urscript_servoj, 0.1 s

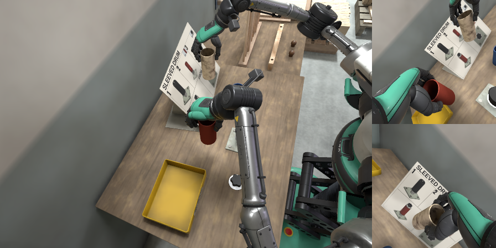R joints 116 43 -74 81 -96 81 -161, 633 -181 267, -1 1 -100, 94 34 0, 48, tips 15 14 124, 21 78 126, 4 77 126, -12 70 122, -28 72 109. L joints 123 46 -80 108 83 -84 47, 528 97 260, 1 0 -100, -96 28 -1, 49, tips 15 -16 124, 21 -80 125, 4 -79 125, -13 -74 122, -28 -75 109. Torso joints 168. Base. Camera 382 411 775, 33 -46 -82, -90 -40 -14
servoj([2.0181, 0.7544, -1.2910, 1.4164, -1.6790, 1.4121, -2.8049]) # right
rq_move(128) # right
set_thumb([0.015, 0.014, 0.124]) # right
set_index([0.021, 0.078, 0.126]) # right
set_middle([0.004, 0.077, 0.126]) # right
set_ring([-0.012, 0.070, 0.122]) # right
set_little([-0.028, 0.072, 0.109]) # right
servoj([2.1467, 0.8010, -1.3936, 1.8766, 1.4569, -1.4608, 0.8235]) # left
rq_move(126) # left
set_thumb([0.015, -0.016, 0.124]) # left
set_index([0.021, -0.080, 0.125]) # left
set_middle([0.004, -0.079, 0.125]) # left
set_ring([-0.013, -0.074, 0.122]) # left
set_little([-0.028, -0.075, 0.109]) # left
set_torso([0.168])
set_base([0.000, 0.000, 0.0000])

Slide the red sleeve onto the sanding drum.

servoj([2.0123, 0.7559, -1.2931, 1.4178, -1.6800, 1.4073, -2.8048]) # right
rq_move(168) # right
set_thumb([0.016, 0.036, 0.120]) # right
set_index([0.020, 0.065, 0.123]) # right
set_middle([0.004, 0.068, 0.124]) # right
servoj([2.1659, 0.7265, -1.3530, 1.9241, 1.5071, -1.4811, 0.8618]) # left
rq_move(164) # left
set_thumb([0.015, -0.032, 0.122]) # left
set_index([0.021, -0.069, 0.124]) # left
set_middle([0.004, -0.073, 0.124]) # left
set_torso([0.170])
set_base([0.000, 0.000, 0.0001])
